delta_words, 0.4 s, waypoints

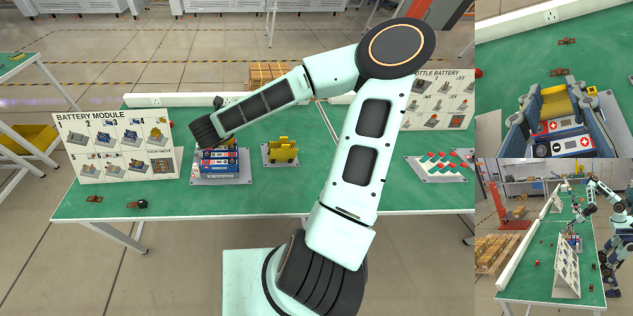R -76 474 530, -1 64 77, 100 -1 3, 35. Base. Camera 1488, 0 78 62, 100 0 0

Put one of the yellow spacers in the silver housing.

R down 46 tipnear 1 close 9
